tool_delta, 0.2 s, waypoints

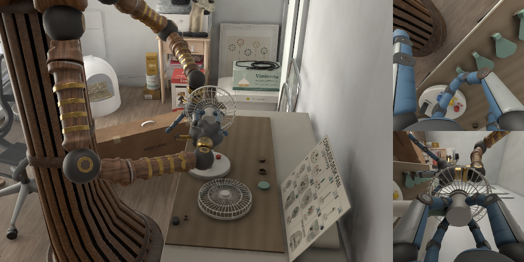R 48 829 1464, 10 0 100, 70 -71 -7, 50, tips 0 -33 178, 35 1 178, -1 36 177, -35 0 178. L -3 1026 1672, 0 100 0, 10 0 99, 0, tips 0 10 172, 138 0 165, 0 -4 169, -139 0 163. Base. Camera 1886, 0 52 86, 100 0 0

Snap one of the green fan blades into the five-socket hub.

R500500500499501500486t500533480i454499470m499456472r545498471 L500502538499499502523t500511507i509500492m500483510r493500495 B500500500
